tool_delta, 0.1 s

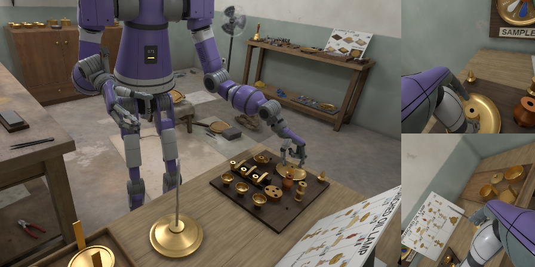R -146 322 698, 95 30 -5, -16 36 -92, 96, tips 15 -12 123, 21 106 124, 4 106 125, -13 107 122. L 387 560 813, -4 88 -48, -100 0 10, 25, tips 15 -19 124, 15 -75 125, 6 -44 74, -10 -41 66. Base. Camera 1365, 3 49 87, 100 -7 0

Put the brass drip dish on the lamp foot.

R500500500t500500500 L495500513500500500501t500500500i500500500m500501501r500500500
